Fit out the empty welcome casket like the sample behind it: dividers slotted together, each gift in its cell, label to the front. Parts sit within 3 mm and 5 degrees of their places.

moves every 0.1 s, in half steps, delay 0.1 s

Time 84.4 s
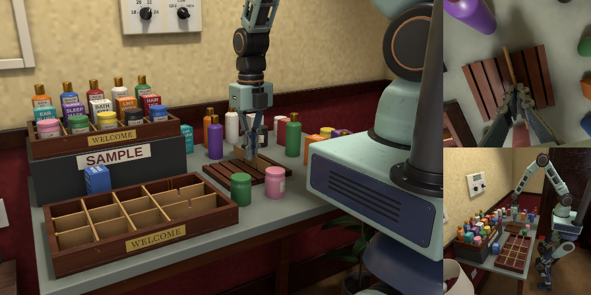C519 R518580477500600500588500548003e542436430

R456426439500502500500
R436458413
R424484400
R420496397
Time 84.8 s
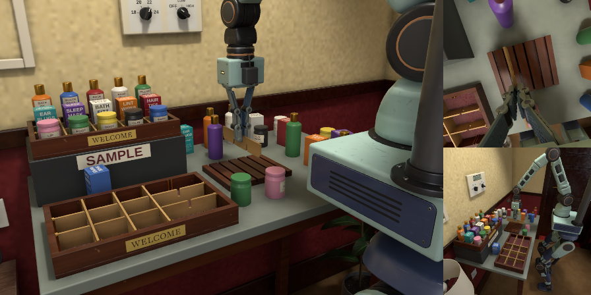C519 R507566463500600501588499548003e543430416

R418500395
R420504395
R424520400
R429536406
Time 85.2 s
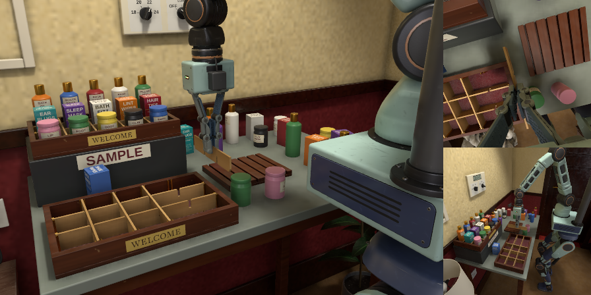C519 R489566439501600501588499548003e535431407

R449542430
R468534459
R488520483
R496506496
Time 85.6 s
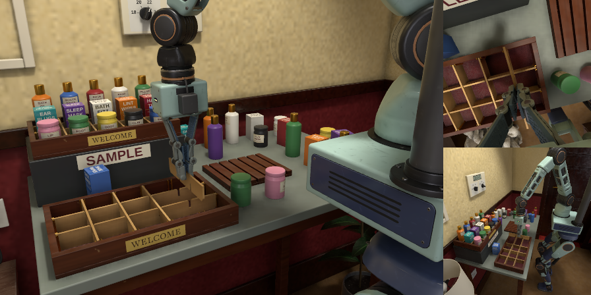C519 R479574426501600500588499548003e528435404

hold
hold
R500506500
R500514498
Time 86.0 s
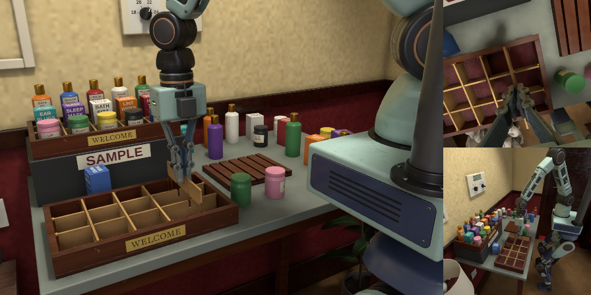C519 R479575426500600500588500548003e527435404

R500528498
R500542500
R500544500
R500536500
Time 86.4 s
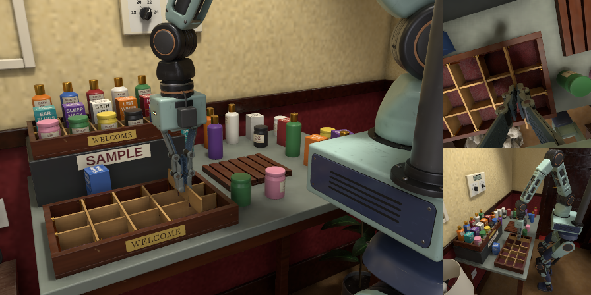C519 R479582426500600500588500548003e522439406

R500524500
R500512500500500500510
R500504500500500500508
hold
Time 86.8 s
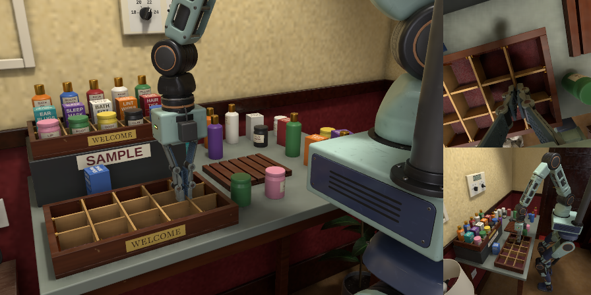C519 R479586426500600500588500548010e520441407

hold
hold
hold
hold
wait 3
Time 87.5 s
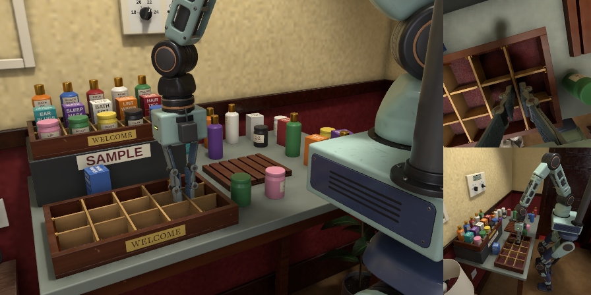C519 R479586426500600500588500548014e520441407

hold
R500490500
R502476500
R506454503e528474485
R512440505500496500500e542466482
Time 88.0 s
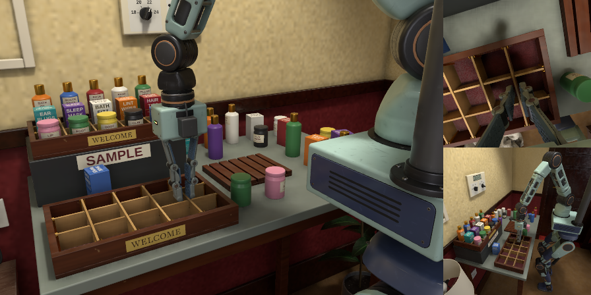C519 R480581426500600500588500548014e524438405

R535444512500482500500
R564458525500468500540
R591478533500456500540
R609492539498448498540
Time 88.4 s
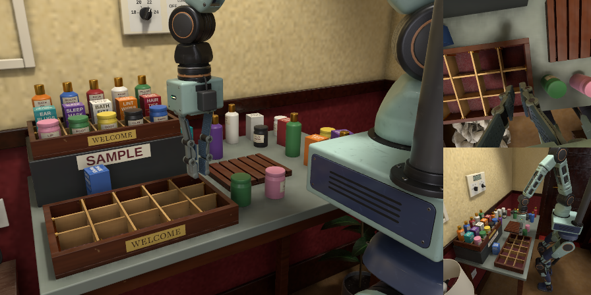C519 R493572431499600500575500566021e538430406

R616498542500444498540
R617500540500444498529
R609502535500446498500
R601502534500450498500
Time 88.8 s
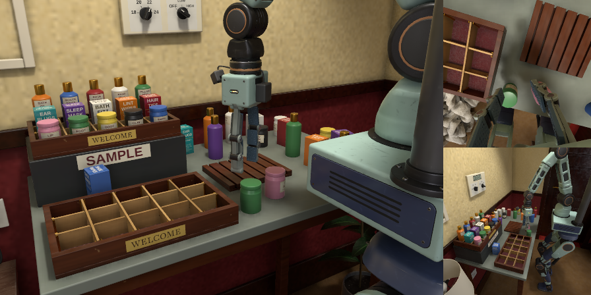C519 R518571439499600500542500591062e552425411

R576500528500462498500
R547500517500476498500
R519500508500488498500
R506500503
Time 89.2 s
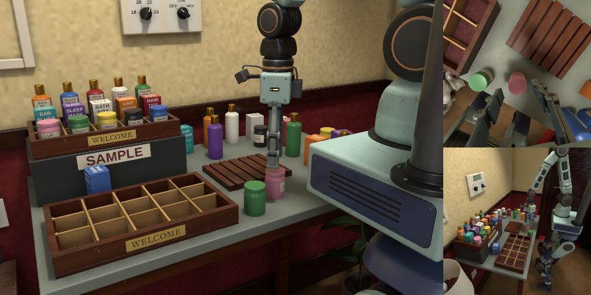C519 R530571443499600500523500597062e558424413

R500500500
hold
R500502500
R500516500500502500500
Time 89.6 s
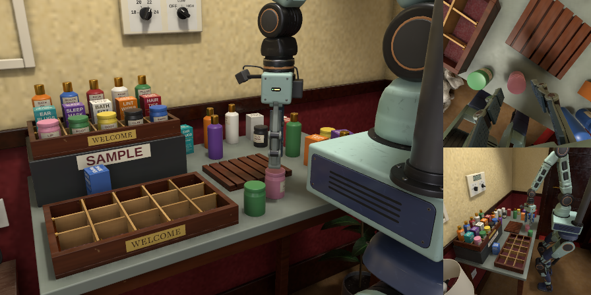C519 R530572443500600500522500597062e558424413

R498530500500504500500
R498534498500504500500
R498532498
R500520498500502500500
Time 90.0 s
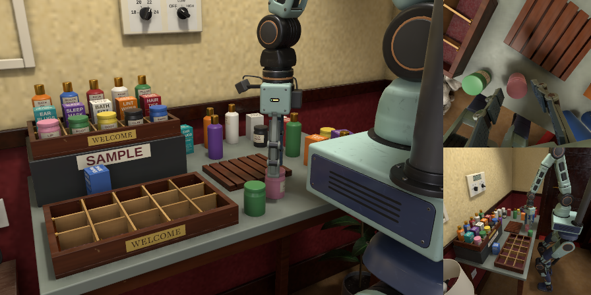C519 R529579443500600500525500597062e552427419

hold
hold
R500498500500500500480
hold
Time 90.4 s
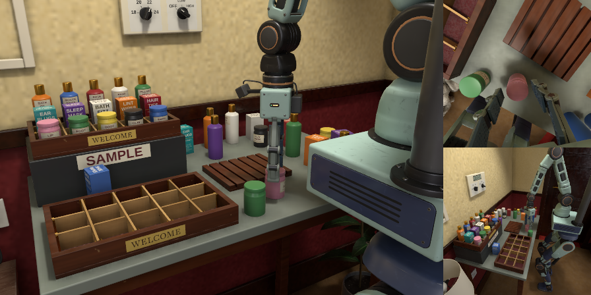C519 R529579443500600500525500597060e552428419

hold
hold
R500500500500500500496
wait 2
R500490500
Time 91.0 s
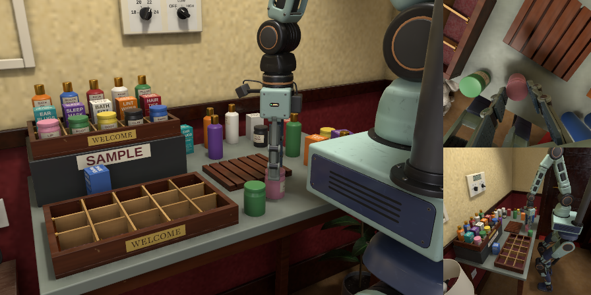C519 R529579443500600500525500597044e552428419

R496476500
R480456498500504500500
R458442496500508500500
R425448490500514500500
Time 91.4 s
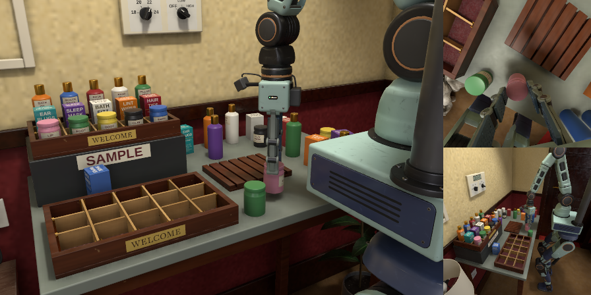C519 R526572443500600500528500596044e556424412

R395462485500520500500
R379480480500524500500
R376494471500526502500
R377500463500528502500
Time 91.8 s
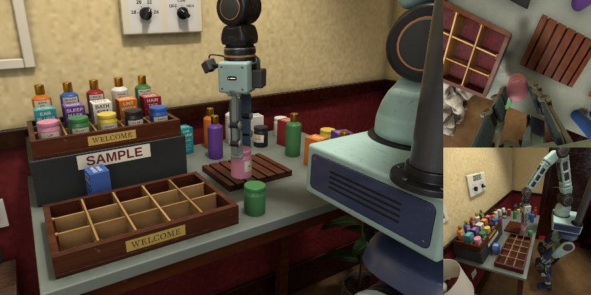C519 R503565439501600500542499591044e546427410

R382500458500528502500
R387500448500526502500
R393500441500526502500
R394500431502528502500
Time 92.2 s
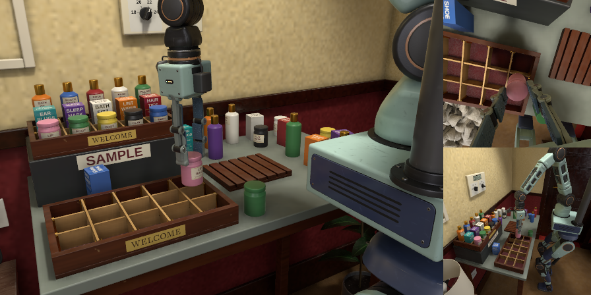C519 R477565429501600500560499580044e532433407

R401500424500526502500
R408500416500526504500
R411500410500528504500
R416500401500528502500
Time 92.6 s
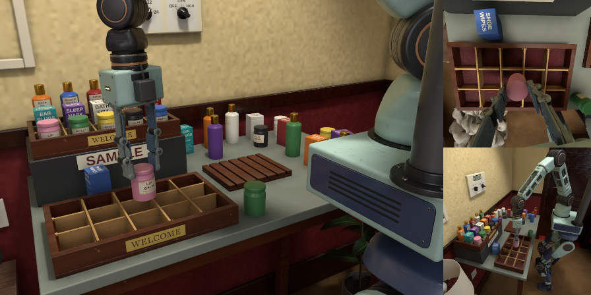C519 R456565411501600500575499566044e520440398

R422500398500526502500
R437500407500522502500
R453500425500518502500e472526455
R472502455e483516470
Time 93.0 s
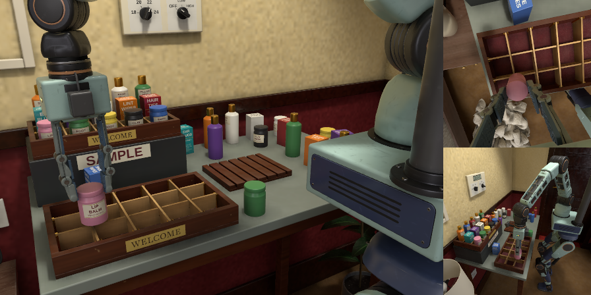C519 R440565391501600501586499551044e512447387

R488504481500504502500
R496504496
hold
R500500500
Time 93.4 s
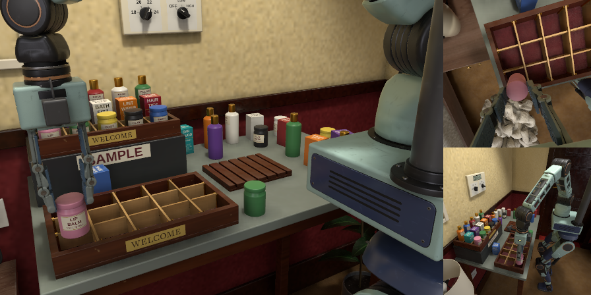C519 R437566386500600501588500548044e511448385

hold
R500500500
R500514500
R498530500500498500500
R498542500
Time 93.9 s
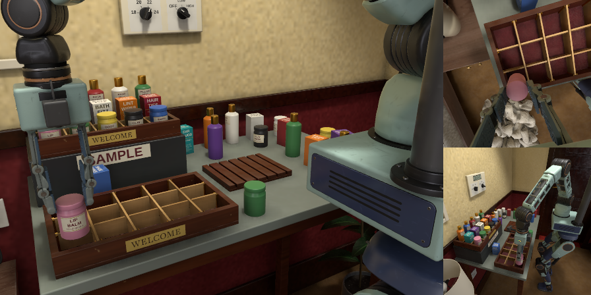C519 R437568386500600500588500548044e509449385

R500542500
R502534500
R500520500
R500510500
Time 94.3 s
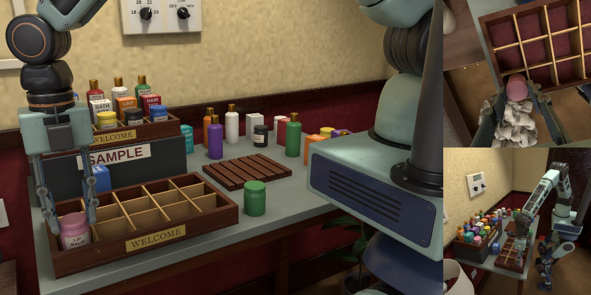C519 R437576386500600500587500549044e506453385

R500506500498500500510
R500502500498500500506
hold
hold
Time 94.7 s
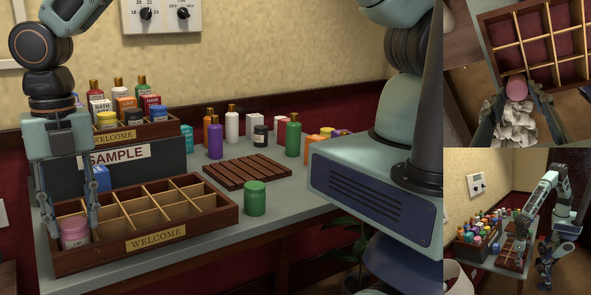C519 R437578386500600499587500549050e506453386

hold
hold
R500480500
R500462500
R504464502502496500500
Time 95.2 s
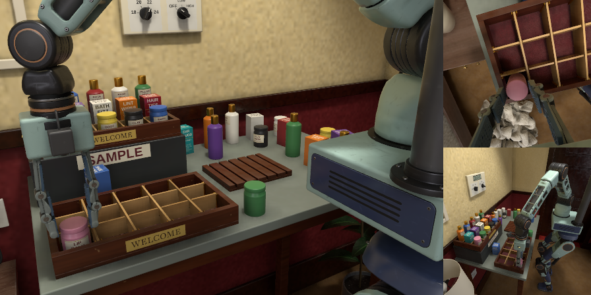C519 R437575386500600500587500549050e508451386

R507478509502490500500
R522492524500470498500
R538498544498448498512
R558500562498428500500
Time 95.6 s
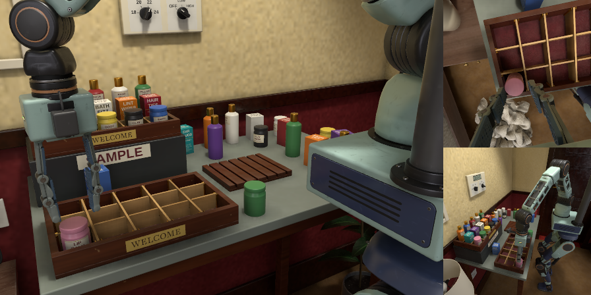C519 R441571390500600500578500563050e511447390

R571500570500412500500
R577500568500406500500
R580500564500404498500
R582500561500404498500
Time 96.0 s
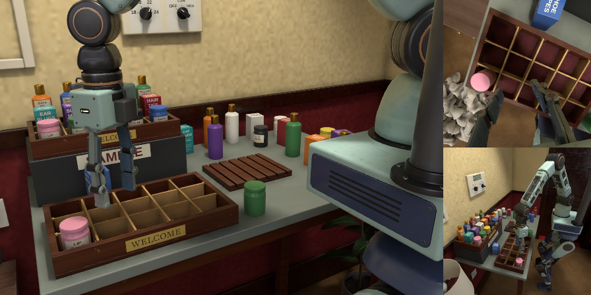C519 R456571405499600500523500597062e522439404

R585500557500406498500
R589500553500404498500
R589500551500404498500
R592500548500404498500
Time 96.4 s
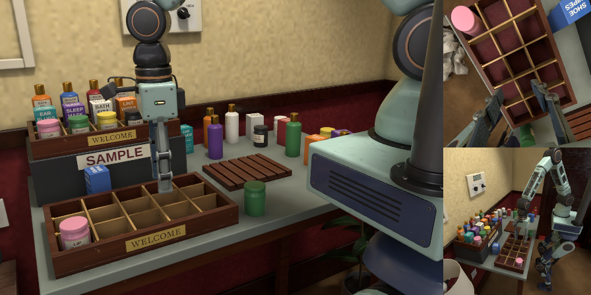C519 R475571417500600500452500588062e534433414

R592500546500404498500
R594500540500404498500
R597500538500404498500
R595500532500410498500
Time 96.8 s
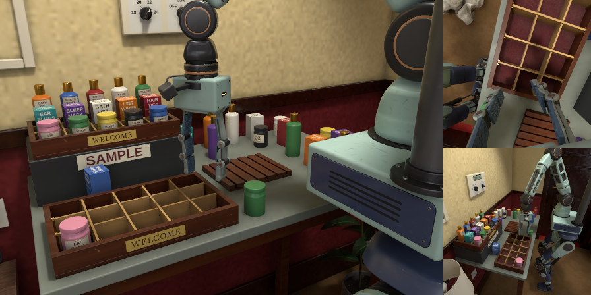C519 R496571426500600500406500533062e549429420

R588500527500418498500
R566504519500438500500
R541506510500460498500
R518504504500480498500
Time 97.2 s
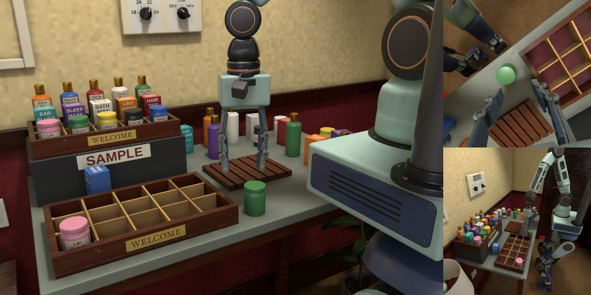C519 R513571431499600500402499480062e559427422

R506502503
hold
R500500500
R500500498
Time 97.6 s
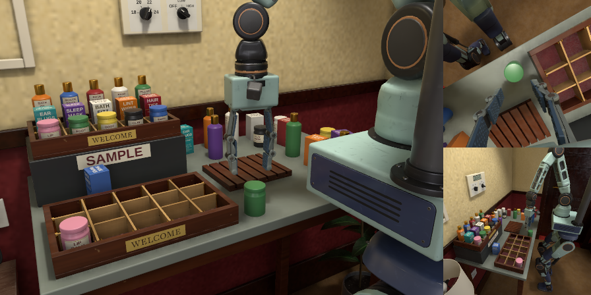C519 R515572432500600500403500474062e559427422

R503500486500502500500
R507502473
R508514465500502500500
R507528467
